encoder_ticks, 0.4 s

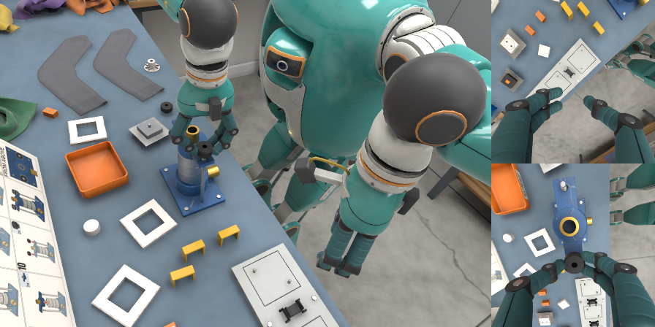R joints 115 13 -71 80 96 -93 -86, 386 154 183, 0 0 -100, -100 3 0, 21, tips 0 -19 144, 12 19 146, -12 18 146. L joints 6 93 35 120 -75 110 -100, 314 424 243, 0 0 -100, -72 -70 0, 30, tips 0 24 145, 12 -24 147, -12 -24 147. Torso joints 449. Base. Camera 560 542 629, -38 -55 -75, -88 45 12
3354,2197,1238,2962,3140,992,1064,21,0,-19,144,12,19,146,-12,18,146,2116,3103,2450,3415,1198,3299,910,30,0,24,145,12,-24,147,-12,-24,147,449,0,0,2048

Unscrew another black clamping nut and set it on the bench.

3353,2196,1239,2962,3138,991,1040,7,0,2,134,12,-1,138,-12,1,139,2116,3103,2450,3415,1198,3299,910,31,0,25,145,12,-24,146,-12,-24,146,449,0,0,2048
